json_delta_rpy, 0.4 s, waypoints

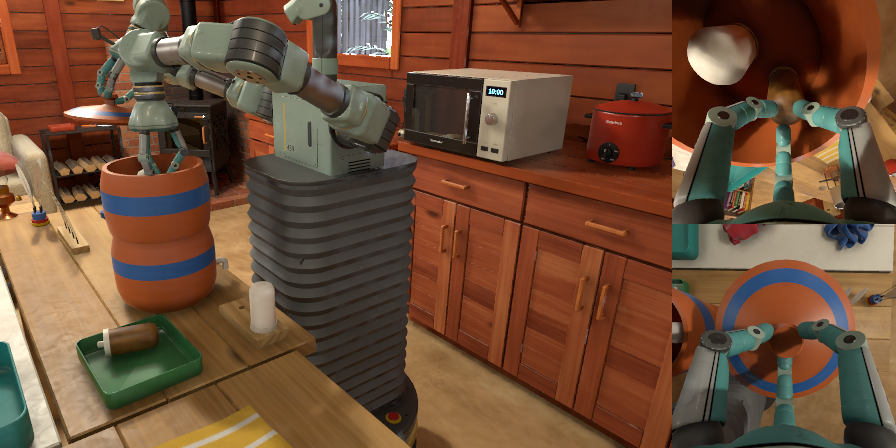R 474 -296 429, 54 2 -84, -39 -88 -27, 28, tips 0 -21 145, 21 13 146, -17 11 145. L 475 41 301, 1 7 -100, -96 29 1, 22, tips 0 20 145, 15 -7 143, -18 -11 145. Base. Camera 794 1104 579, -55 -76 -35, -81 59 0

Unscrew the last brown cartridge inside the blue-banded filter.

{"right": {"position": {"x": 0.8, "y": 1.2, "z": 1.3}, "grip": 0.09, "thumb": {"thumb_x": 1.0, "thumb_y": 23.1, "thumb_z": -12.0}, "index": {"index_x": -41.2, "index_y": -20.8, "index_z": -33.0}, "middle": {"middle_x": 40.8, "middle_y": -19.1, "middle_z": -37.0}}, "left": {"position": {"x": -1.0, "y": 2.2, "z": -9.3}, "rotation": {"roll": -1.8, "pitch": -3.1, "yaw": 59.0}, "grip": 0.03, "thumb": {"thumb_x": 0.0, "thumb_y": -5.9, "thumb_z": -2.0}, "index": {"index_x": -6.5, "index_y": 2.2, "index_z": -1.5}, "middle": {"middle_x": 9.8, "middle_y": 6.3, "middle_z": -3.2}}, "base": {"forward": 0.0, "left": -0.1, "turn_left": 0.0}}
